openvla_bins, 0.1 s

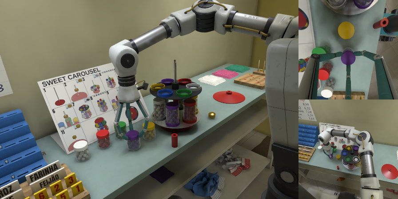R -63 130 851, 6 91 41, 23 39 -89, 43, tips 0 -27 198, 24 14 199, -25 15 199. Base. Camera 527, -6 -91 -41

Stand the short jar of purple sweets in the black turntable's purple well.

127 113 121 128 128 128 41 128 128 128 128 128 128 128 128 128 128 128 128
